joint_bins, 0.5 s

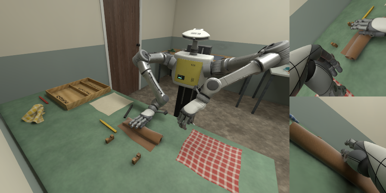R joints 101 26 -118 96 -161 74 -49, 738 -37 812, 60 -2 -80, 80 -2 60, 39, tips 31 105 100, 28 154 105, 5 166 110, -19 156 106. L joints 115 67 -124 118 68 -28 61, 663 198 944, 0 0 -100, -89 45 0, 32, tips 15 -27 134, 25 -75 135, 6 -75 136, -11 -75 132. Torso joints 605. Base. Camera 1235 318 1410, -72 -49 -50, -58 82 3

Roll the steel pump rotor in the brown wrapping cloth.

126 126 128 115 126 119 125 96 129 129 128 128 128 128 128 128 128 128 128 128 128 128 128 128 128 128 128 78 128 128 128 128 128 128 128 128 128 128 128 128 128 128 128 128
